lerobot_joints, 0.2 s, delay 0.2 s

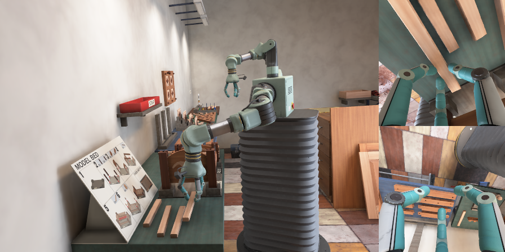R joints -15 132 27 117 -78 93 101, 363 -320 341, 0 0 -100, 0 100 0, 52, tips 0 -34 147, 29 17 147, -30 17 147. L joints 103 109 -115 78 -116 87 -38, 190 738 42, 6 2 -100, 95 30 7, 22, tips 0 22 147, 14 -11 145, -13 -11 145. Torso joints 352. Base. Camera -304 1671 506, 46 -87 -17, -89 -45 -8
{"right_j1.pos": -14.8, "right_j2.pos": 132.3, "right_j3.pos": 27.3, "right_j4.pos": 117.3, "right_j5.pos": -78.0, "right_j6.pos": 93.1, "right_j7.pos": 101.0, "right_grip.pos": 37, "right_thumb_x.pos": 0.0, "right_thumb_y.pos": -34.1, "right_thumb_z.pos": 146.6, "right_index_x.pos": 29.5, "right_index_y.pos": 16.8, "right_index_z.pos": 146.8, "right_middle_x.pos": -29.5, "right_middle_y.pos": 16.9, "right_middle_z.pos": 146.8, "left_j1.pos": 102.7, "left_j2.pos": 108.7, "left_j3.pos": -114.8, "left_j4.pos": 77.9, "left_j5.pos": -115.9, "left_j6.pos": 86.7, "left_j7.pos": -37.9, "left_grip.pos": 16, "left_thumb_x.pos": 0.0, "left_thumb_y.pos": 22.1, "left_thumb_z.pos": 147.0, "left_index_x.pos": 13.8, "left_index_y.pos": -11.1, "left_index_z.pos": 144.6, "left_middle_x.pos": -13.3, "left_middle_y.pos": -11.2, "left_middle_z.pos": 144.7, "t1.pos": 352.3, "forward.pos": 0.0, "left.pos": 0.0, "turn_left.pos": 0.0}

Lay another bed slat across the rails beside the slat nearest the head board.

{"right_j1.pos": -14.9, "right_j2.pos": 132.3, "right_j3.pos": 27.3, "right_j4.pos": 117.3, "right_j5.pos": -78.0, "right_j6.pos": 93.1, "right_j7.pos": 101.0, "right_grip.pos": 37, "right_thumb_x.pos": 0.0, "right_thumb_y.pos": -34.3, "right_thumb_z.pos": 146.7, "right_index_x.pos": 29.8, "right_index_y.pos": 16.9, "right_index_z.pos": 146.9, "right_middle_x.pos": -29.9, "right_middle_y.pos": 16.9, "right_middle_z.pos": 146.9, "left_j1.pos": 90.7, "left_j2.pos": 109.7, "left_j3.pos": -86.0, "left_j4.pos": 81.1, "left_j5.pos": -125.4, "left_j6.pos": 110.4, "left_j7.pos": -65.7, "left_grip.pos": 5, "left_thumb_x.pos": 0.0, "left_thumb_y.pos": 11.7, "left_thumb_z.pos": 143.1, "left_index_x.pos": 9.0, "left_index_y.pos": -5.3, "left_index_z.pos": 142.3, "left_middle_x.pos": -8.6, "left_middle_y.pos": -4.8, "left_middle_z.pos": 141.9, "t1.pos": 352.4, "forward.pos": 0.0, "left.pos": 0.0, "turn_left.pos": 0.0}
